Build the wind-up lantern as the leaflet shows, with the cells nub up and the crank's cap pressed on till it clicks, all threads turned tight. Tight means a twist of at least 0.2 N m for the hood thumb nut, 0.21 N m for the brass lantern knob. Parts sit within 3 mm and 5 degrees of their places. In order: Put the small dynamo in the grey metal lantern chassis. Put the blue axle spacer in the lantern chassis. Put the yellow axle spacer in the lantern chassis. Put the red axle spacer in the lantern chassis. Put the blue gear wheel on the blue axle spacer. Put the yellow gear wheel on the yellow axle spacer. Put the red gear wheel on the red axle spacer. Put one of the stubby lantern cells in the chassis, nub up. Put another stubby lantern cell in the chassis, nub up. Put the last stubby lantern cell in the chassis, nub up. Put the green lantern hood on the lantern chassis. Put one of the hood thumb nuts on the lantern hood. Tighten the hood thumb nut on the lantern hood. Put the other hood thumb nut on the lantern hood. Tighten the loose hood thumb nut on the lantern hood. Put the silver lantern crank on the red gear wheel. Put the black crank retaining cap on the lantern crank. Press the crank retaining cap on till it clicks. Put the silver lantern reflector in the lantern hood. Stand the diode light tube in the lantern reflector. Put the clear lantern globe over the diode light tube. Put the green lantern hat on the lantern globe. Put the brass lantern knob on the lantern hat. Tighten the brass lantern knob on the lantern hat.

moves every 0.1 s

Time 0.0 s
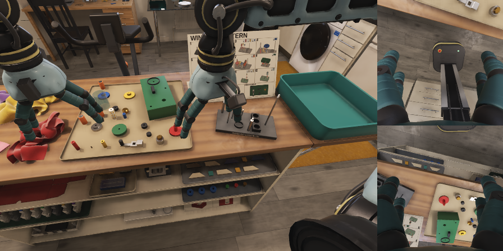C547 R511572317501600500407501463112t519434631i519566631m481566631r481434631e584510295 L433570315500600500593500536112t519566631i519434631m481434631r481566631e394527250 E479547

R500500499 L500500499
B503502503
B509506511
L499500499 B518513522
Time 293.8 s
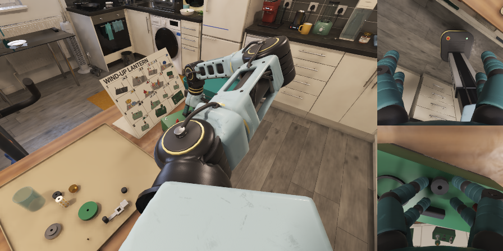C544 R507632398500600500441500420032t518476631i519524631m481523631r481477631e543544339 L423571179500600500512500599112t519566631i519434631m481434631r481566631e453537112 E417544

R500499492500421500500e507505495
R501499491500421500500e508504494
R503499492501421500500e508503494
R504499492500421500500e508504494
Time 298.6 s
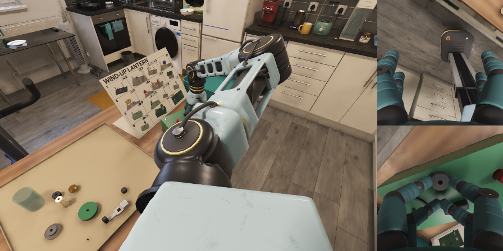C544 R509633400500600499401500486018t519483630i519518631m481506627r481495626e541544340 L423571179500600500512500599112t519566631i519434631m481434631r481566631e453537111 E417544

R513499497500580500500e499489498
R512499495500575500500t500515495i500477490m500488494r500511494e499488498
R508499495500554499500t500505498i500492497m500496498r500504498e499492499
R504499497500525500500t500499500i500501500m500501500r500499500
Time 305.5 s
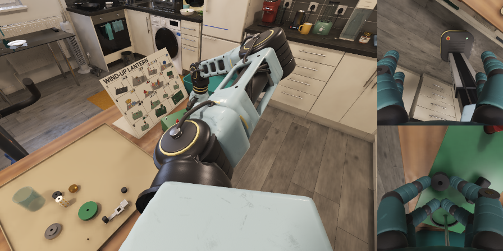C544 R511633400500600500410500544025t519480631i519521631m481509627r481492627e541541340 L423571179500600500512500599112t519566631i519434631m481434631r481566631e453537112 E417544

R490499495500424500500t500496500m500513503r500487503e504508499
R491499495500421500500i500502499m500511503r500489503e505509498
R493499495500421500500m500507502r500492502e504509499
R494499495500421500500i500499500m500504502e505509498
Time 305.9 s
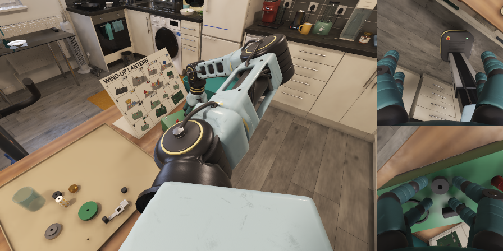C544 R508633399500600499407500462033t519476631i519524631m481521630r481479630e542544340 L423571179500600500512500599112t519566631i519434631m481434631r481566631e453537112 E417544

R495499494500421500500m500503501r500497501
R496499493500421500500
R497499492500421501500e505504497
R499499491500421501500e507504495
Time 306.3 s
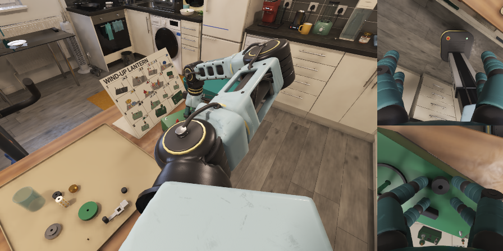C544 R507633397501600499459500409032t519476631i519524631m481524631r481476631e544546339 L423571179500600500512500599112t519566631i519434631m481434631r481566631e453537112 E417544

R501500491500421500500e508505494
R503499491500421500500e508505494
R504499492501421500500e508504494
R505499493500421501500e508505494
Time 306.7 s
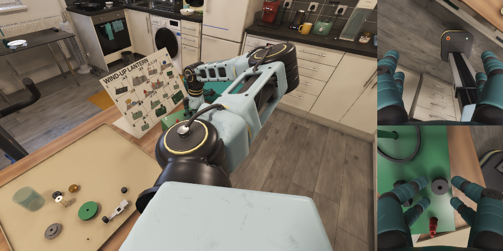C544 R507633395501600500554499416032t519476631i519524631m481524631r481476631e546547337 L423571179500600500512500599112t519566631i519434631m481434631r481566631e453537112 E417544

R506499495500421500500e508503493
R507499496500421500500e507504494
R508499497500421500500e506504495
R508500499500421500500e505505496
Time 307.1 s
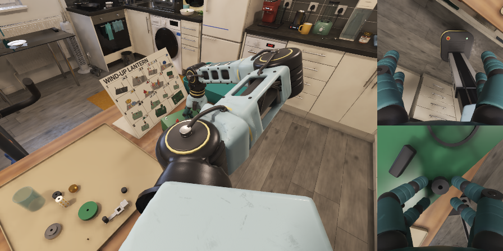C544 R509633393501600500599499487032t519476631i519524631m481524631r481476631e549548335 L423571179500600500512500599112t519566631i519434631m481434631r481566631e453537112 E417544

R508500501500421500500e504506497
R507500503500421500500e503504497
R507499504500421500500e503505497
R508499504500421500500e501505500
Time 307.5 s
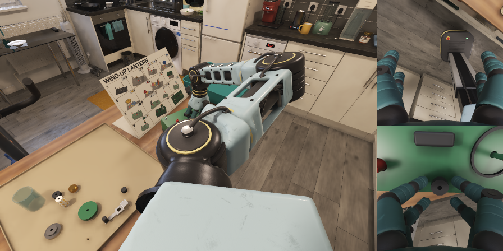C544 R511633394500600500574500567032t519476631i519524631m481524631r481476631e550550335 L423571179500600500512500599112t519566631i519434631m481434631r481566631e453537112 E417544

R508499505500421500500e501506500
R508499507500421500500e499506502
R506500509500424500500e498505502
R504499507500445500500e498504502
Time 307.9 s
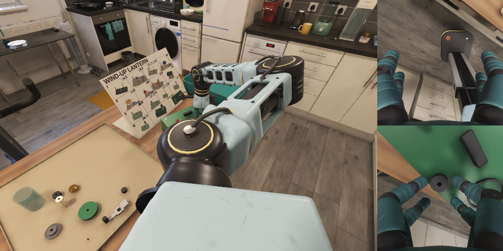C544 R513633396500600500507500600032t519476631i519524631m481524631r481476631e550552335 L423571179500600500512500599112t519566631i519434631m481434631r481566631e453537112 E417544

R502499504500468500500
hold
hold
hold
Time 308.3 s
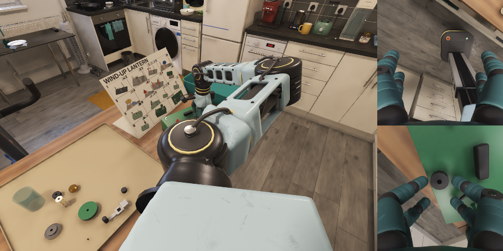C544 R514633398500600500469500595032t519476631i519524631m481524631r481476631e549552335 L423571179500600500512500599112t519566631i519434631m481434631r481566631e453537112 E417544

hold
R500499499500502500500t500511500i500488500m500488500r500511500
R500500498500506500500
R501500494500526500500t500511500i500489500m500489500r500511500
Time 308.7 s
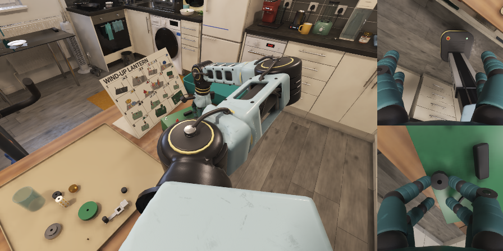C544 R514633397500600500472500596020t519482632i519518632m481515631r481484631e549552335 L423571179500600500512500599112t519566631i519434631m481434631r481566631e453537112 E417544

R501500491500549500500t500503498i500494497m500496498r500505498e504496496
R500500488500568500500t500510495i500482491m500488493r500512493e505496495
R497500488500576500500t500516491i500472484m500480487r500520487e505494494
R495500488500578500500r500518489e503493496
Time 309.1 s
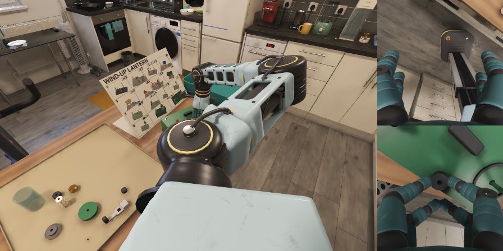C544 R513633394500600500541500591018t519482630i519516631m481505626r481494626e551551334 L423571179500600500512500599112t519566631i519434631m481434631r481566631e453537112 E417544

R492499489500579500500t500519492i500471486m500484492r500516492e501493498
R490499491500579500500e499494500
R489499493500580500500e497494502
R488499496500579500500e495494504
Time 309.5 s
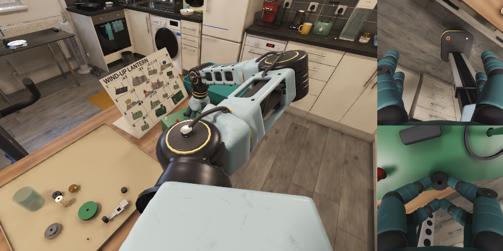C544 R510633392501600500596499527018t519483630i519517631m481505627r481495627e550549334 L423571179500600500512500599112t519566631i519434631m481434631r481566631e453537112 E417544

R487499499500579500500e494495505
R488499502500579500500e493496506
R489499504500580500500e491497508
R490499507501580500500e491498508
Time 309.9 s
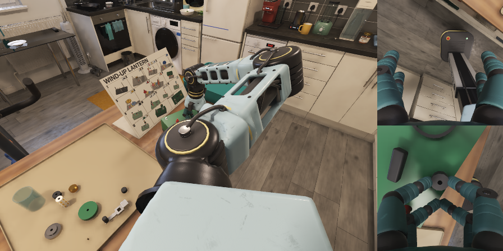C544 R507633392501600499583499444018t519483630i519517631m481505627r481495627e548547336 L423571179500600500512500599112t519566631i519434631m481434631r481566631e453537112 E417544

R492499509501580500500e490499509
R494499510501579500500e490497508
R497499511500579500500e490499508
R500499512500579500500t500518493i500470484e491499507
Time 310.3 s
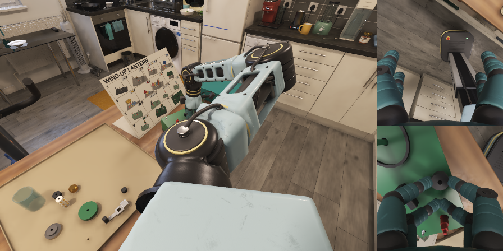C544 R505633395501600499520499402018t519483630i519517631m481505627r481495627e545547339 L423571179500600500512500599112t519566631i519434631m481434631r481566631e453537112 E417544

R502499512500579500500e492499506
R505499511501579500500e493497505
R508499510501579500500e494496504
R510499508501579500500e495494503
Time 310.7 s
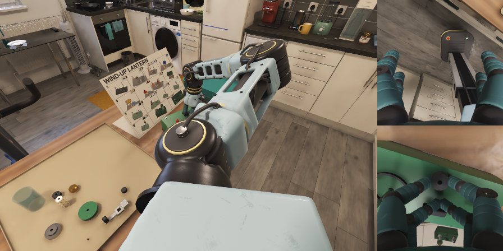C544 R506633399500600500430500429018t518483630i519517631m481505627r481495627e542546340 L423571179500600500512500599112t519566631i519434631m481434631r481566631e453537112 E417544

R512499506500579500500e496493502
R513500503500579500500e498492500
R513500500500579500500e499492499
R513499498500579500500e500491498
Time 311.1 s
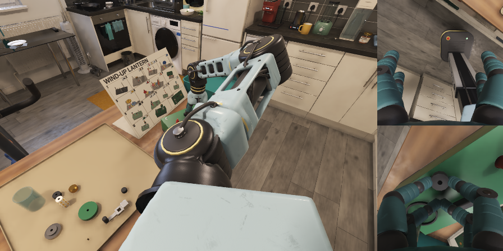C544 R510633401500600500400500508018t518483630i519517631m481505627r481495627e542544340 L423571179500600500512500599112t519566631i519434631m481434631r481566631e453537112 E417544

R512499496500575500500t500514495i499477490m500488494r500512494e501490497
R509499496500554500500t500505498i500492497m500496498r500504498
R504499497500526500500t500499500i500501500m500501500r500499500
R498499498500486500500t500497500i500503500m500503500r500497500
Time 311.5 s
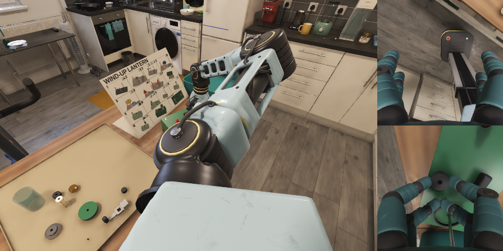C544 R512633400500600500419500559020t518482630i519518631m481506627r481493627e542541340 L423571179500600500512500599112t519566631i519434631m481434631r481566631e453537112 E417544

R493500498500455500500t500495500i500505500m500505500r500495500e501507501
R491500497500433500500t500493500i500506500m500512502r500488502e503510500
R491499496500424500500t500496501m500513503r500487503e503509500
R492499495500422500500t500499501i500502500m500511503r500489503e503507499
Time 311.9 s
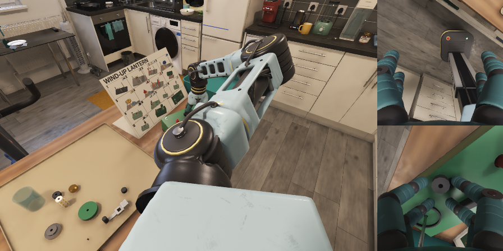C544 R509633399500600499400500494033t518475631i519524631m481518630r481482629e542544340 L423571179500600500512500599112t519566631i519434631m481434631r481566631e453537112 E417544

R492499495500421500500m500507502r500493502e503507499
R493499494501421500500t500501500m500504501r500496501e504506498
R494499494501421500500e504505498
R496499493501421500500e505505497
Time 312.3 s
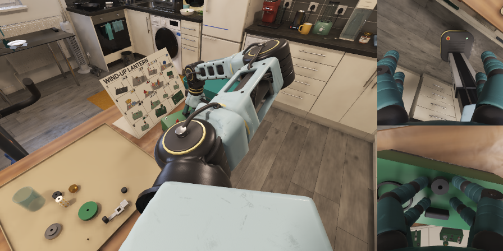C544 R507633398500600500440500420032t518476631i519524631m481523631r481477631e544545339 L423571179500600500512500599112t519566631i519434631m481434631r481566631e453537112 E417544

R497499492500421500500m500501500e505505497
R500499491500421500500m500501500r500499500e506504496
R501499491500421500500e507504495
R503499492500421500500e508505494
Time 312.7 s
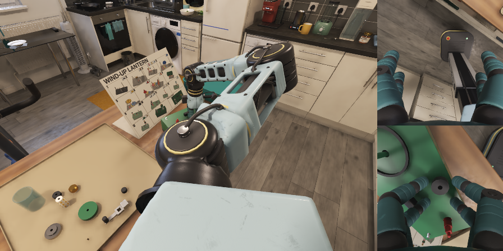C544 R506633396500600500513500401032t518476631i519524631m481523631r481476631e545547338 L423571179500600500512500599112t519566631i519434631m481434631r481566631e453537112 E417544

R504499492500421500500e508505494
R505499493500421500500e507503494
R507500494500421500500e507503494
R507500496500421500500e507504494
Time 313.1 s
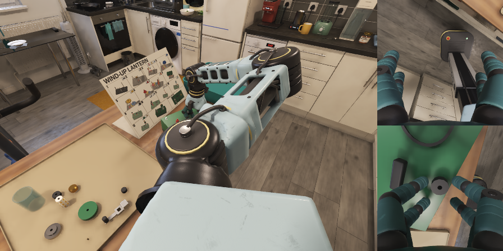C544 R508633394501600500584499446032t518476631i519524631m481524631r481476631e548548336 L423571179500600500512500599112t519566631i519434631m481434631r481566631e453537112 E417544

R508499497500421500500e506504495
R508499499500421500500e505505496
R508499501500421500500e504503496
R507499503500421501500e502505499
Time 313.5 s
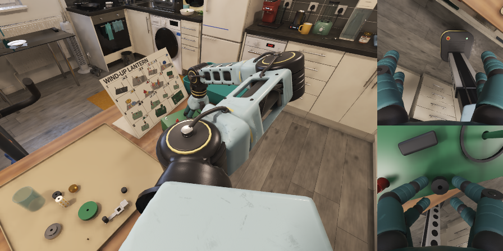C544 R510633394501600500592499540032t518476631i519524631m481524631r481476631e549549335 L423571179500600500512500599112t519566631i519434631m481434631r481566631e453537112 E417544

R507500504500421500500e502506499
R507500505500420500500e502505498
R508500505500420500500e502506498
R508499507500421500500e500505500
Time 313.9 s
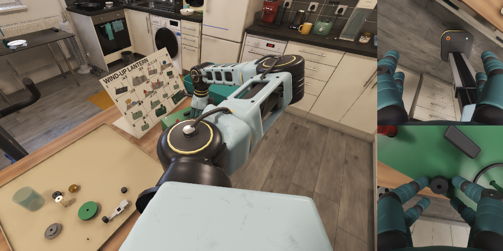C544 R513633395500600500528500596032t518476631i519524631m481524631r481476631e550551334 L423571179500600500512500599112t519566631i519434631m481434631r481566631e453537112 E417544

R506498508500425500500e498507503
R504499507500445500500e498504502
hold
hold
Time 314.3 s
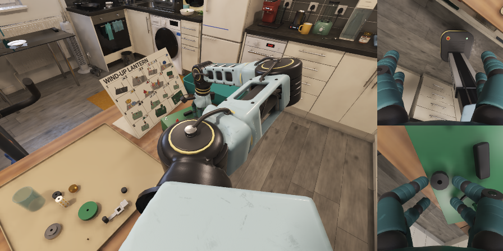C544 R514633397500600500471500596032t518476631i519524631m481524631r481476631e549553335 L423571179500600500512500599112t519566631i519434631m481434631r481566631e453537112 E417544

hold
R500499499500499500500
hold
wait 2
R500499499500501500500
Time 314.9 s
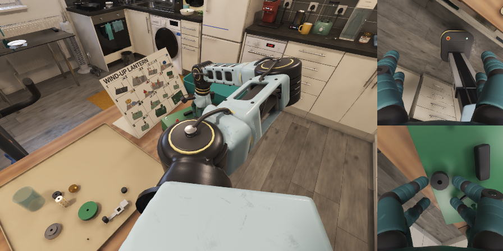C544 R514633398500600500469500595032t518476631i519524631m481524631r481476631e549553335 L423571179500600500512500599112t519566631i519434631m481434631r481566631e453537112 E417544

R501499499500502500500t500506500i500493500m500494500r500505500
Rt500512500i500487500m500488500r500511500
R501499499t500511500m500488500r500511500
Rt500502499i500496498m500497499r500503499
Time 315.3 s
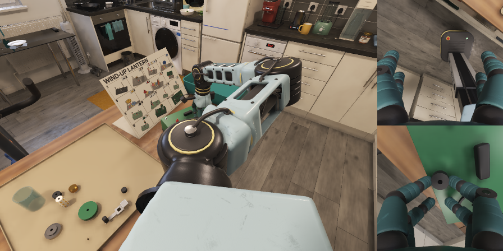C544 R514633397500600500471501596020t518482632i519518632m481515631r481484631e549553335 L423571179500600500512500599112t519566631i519434631m481434631r481566631e453537112 E417544

Rt500513493i500479489m500484491r500516492
Rt500523487i500464478m500471481r500529482
Rt500528484i500460472m500468476r500532477
Rm500475481r500525481
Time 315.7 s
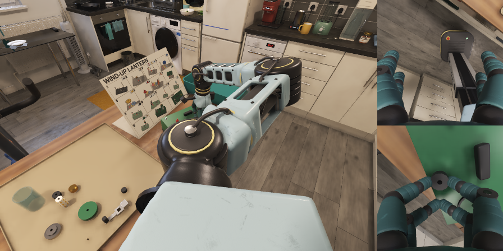C544 R514633397500600499471501596017t518483630i519516631m481504625r481494626e549553335 L423571179500600500512500599112t519566631i519434631m481434631r481566631e453537112 E417544

R500498499501504500500i500461473r500525482
R501498496500522500500m500476482
R501498492500544500500
R500498489500561501500e505495495
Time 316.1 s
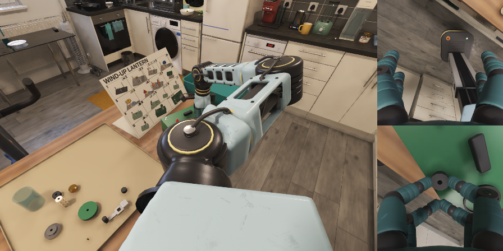C544 R514633396501600500497500600017t518483630i519516631m481504625r481494626e550552335 L423571179500600500512500599112t519566631i519434631m481434631r481566631e453537112 E417544

R498498488500569501500e505496495
R496499489500571501500e503496497
R494499490500572500500e502494497
R492498491500572500500e500494499
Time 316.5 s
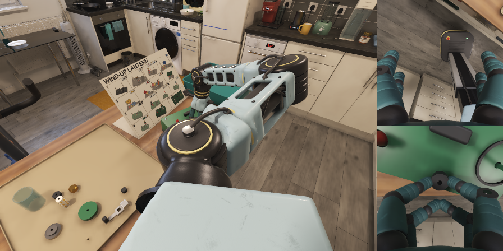C544 R513633393500600500568500573017t518483630i519516631m481504625r481494626e551550334 L423571179500600500512500599112t519566631i519434631m481434631r481566631e453537112 E417544

R491498493500572500500e499494500
R489499495500572500500e497495502
R489499497500572500500e495497505
R489499500500572500500e494498506
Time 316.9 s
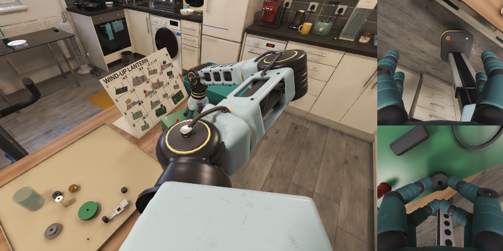C544 R509633391501600500600499503017t518483630i519517631m481504625r481494626e550549334 L423571179500600500512500599112t519566631i519434631m481434631r481566631e453537112 E417544

R489499502500572500500e493496506
R490499504500572500500e492497507
R491499506500571500500i500460472e492496506
R493499507501566500500e492499507
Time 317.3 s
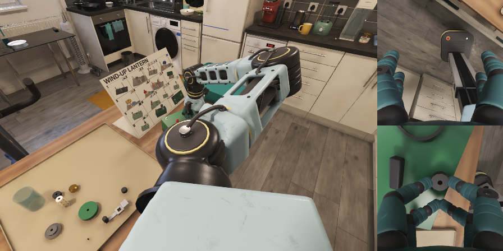C544 R506633392500600499579499438017t518483630i519517631m481504625r481494626e548548336 L423571179500600500512500599112t519566631i519434631m481434631r481566631e453537112 E417544

R494499507501561500500
R496498508501557500500
R498498508500555500500
R499499508500554500500e494498504
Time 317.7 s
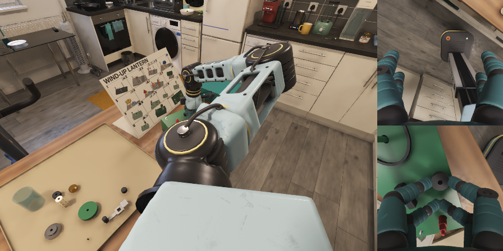C544 R505633395500600499524499403017t518484630i519517631m481504625r481494626e545547338 L423571179500600500512500599112t519566631i519434631m481434631r481566631e453537112 E417544

R501499508500551500500e495501504
R501499505501538500500
hold
hold
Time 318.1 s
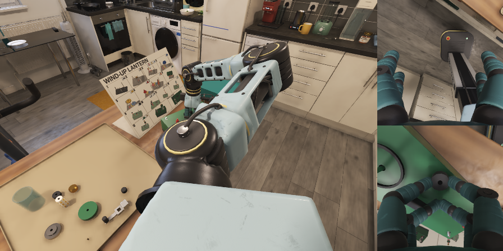C544 R504633397500600500477500403017t518484630i519517631m481504625r481494626e544547339 L423571179500600500512500599112t519566631i519434631m481434631r481566631e453537112 E417544

R501498500500502500500
hold
hold
hold
R501499501500513500500
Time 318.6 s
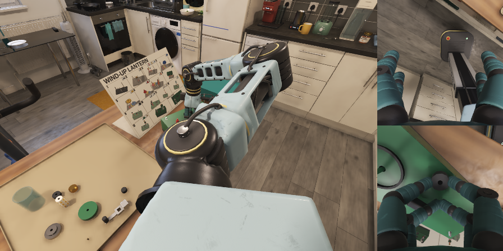C544 R505633397500600499477499403017t518484630i519517631m481504625r481494626e544547340 L423571179500600500512500599112t519566631i519434631m481434631r481566631e453537112 E417544

R502499503500526500500
R503498504500536500500
R504498505500538500500e497498502
R503498503501528499500e499500501
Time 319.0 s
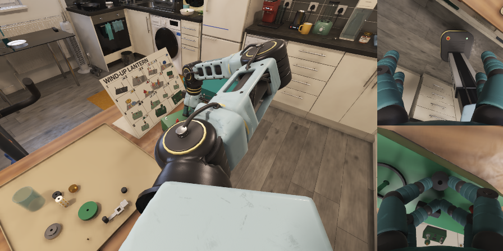C544 R505633398500600499452499412017t518484630i519517631m481504625r481494626e542546340 L423571179500600500512500599112t519566631i519434631m481434631r481566631e453537112 E417544

hold
hold
R501498500500502500500t501526486i499460471
hold
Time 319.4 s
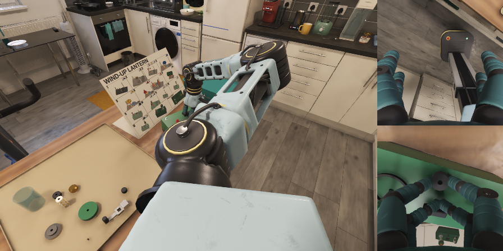C544 R506634399500600500437500423017t517484630i519517631m481504625r481494626e542547340 L423571179500600500512500599112t519566631i519434631m481434631r481566631e453537112 E417544

hold
hold
R501499500500507500500
R502498501500512500500i499460471
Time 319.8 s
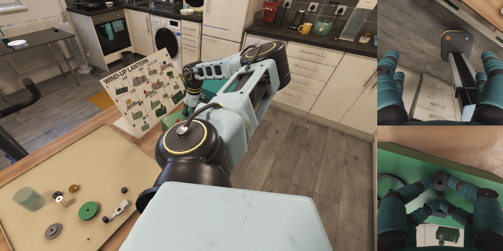C544 R506634399500600499436500423017t517484630i519517631m481504625r481494626e542547340 L423571179500600500512500599112t519566631i519434631m481434631r481566631e453537112 E417544

R502498501500512500500i499460471
Ri499460471
Ri499460471
Ri498460471
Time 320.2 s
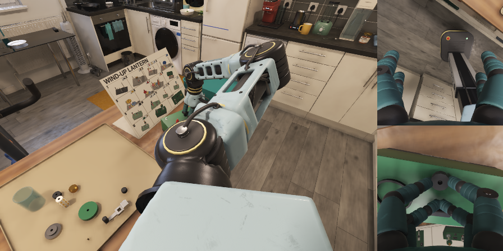C544 R506634399500600499428499430017t517484630i519517631m481504625r481494626e542547341 L423571179500600500512500599112t519566631i519434631m481434631r481566631e453537112 E417544

Ri498460471
Ri498460471
Rt501514494i499477488m500487492r500514492
Rt500501500i500501500m500499500r500499500
Rt500498500i500502500m500502500r500498500
Rt500496500i500503500m500504500r500496500
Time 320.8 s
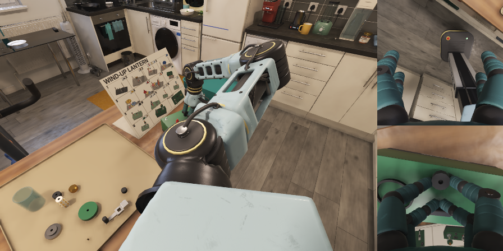C544 R506633400500600499428499431022t517482630i519520631m481506626r481492626e542547340 L423571179500600500512500599112t519566631i519434631m481434631r481566631e453537112 E417544

R500499498t500496500i500503500m500504500r500497500
hold
Rm500506502r500495502
Rm500510503r500491503
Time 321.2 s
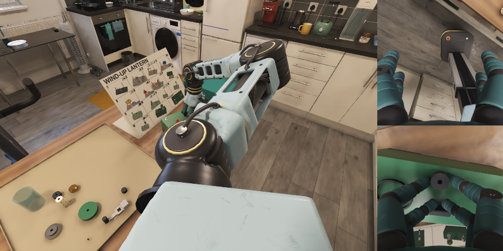C544 R506633400500600499428500431027t517479630i519522631m481510626r481489627e542546341 L423571179500600500512500599112t519566631i519434631m481434631r481566631e453537112 E417544

R501492499t501488501i500511500m500521504r500480504
R501478499t501486501i500513500m500521504r500480503
R497467497500499500500m500516502r500484502
R491464493500498500500m500509501
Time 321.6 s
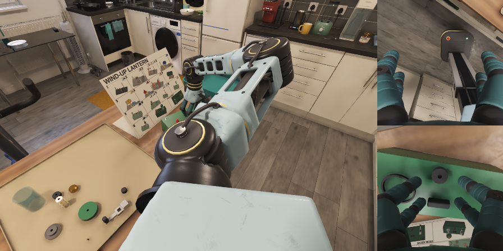C544 R506628399500600499428500431050t518466631i519533631m481531631r481469631e543545339 L423571179500600500512500599112t519566631i519434631m481434631r481566631e453537111 E417544

R478468484500496500500
R461474473500493500500r500498500e500492498
R445480463500490500500e496496502
R435485456500488500500m500501500r500499500
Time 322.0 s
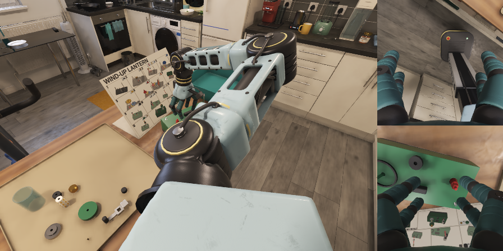C544 R493619391500600500434500425054t518465631i519535631m481534631r481465631e543541338 L423571179500600500512500599112t519566631i519434631m481434631r481566631e453537112 E417544

R430489453500488500500
R429491452499488501500
R429494452499487501500
R429495451499487501500e466513522
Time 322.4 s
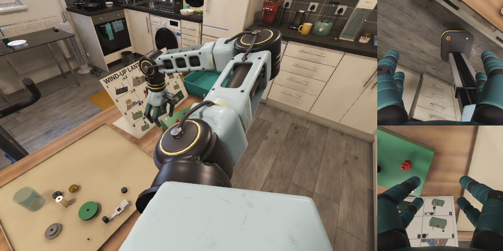C544 R470616377501600500445501417054t518465631i519535631m481535631r481465631e537541343 L423571179500600500512500599112t519566631i519434631m481434631r481566631e453537112 E417544

R429497451499487501500
R429497451500487501500
R429498451500487501500
R429499452500487501500
